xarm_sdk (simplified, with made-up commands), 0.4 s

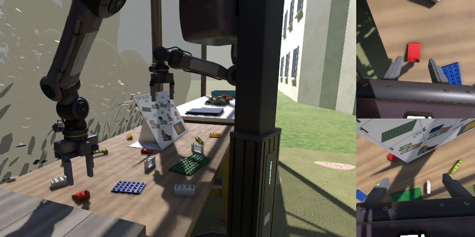R 376 -19 996, 0 0 -100, 0 -100 0, 110. L 218 471 808, 0 0 -100, 13 -99 0, 54. Base. Camera -421 715 1106, 68 -71 -19, -73 -69 -1
right.set_servo_cartesian([375.9, -18.7, 995.6, 179.8, 0.2, 0.0])
right.set_gripper_position(850)
left.set_servo_cartesian([218.4, 470.6, 807.7, 179.8, 0.0, 7.5])
left.set_gripper_position(415)
base.move(0.0, 0.0, 0.0)

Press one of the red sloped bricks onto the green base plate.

right.set_servo_cartesian([374.5, -19.9, 996.0, 179.9, 0.1, 0.0])
left.set_servo_cartesian([216.7, 470.3, 805.0, 179.9, 0.0, 7.5])
base.move(0.2, 0.2, 0.0)
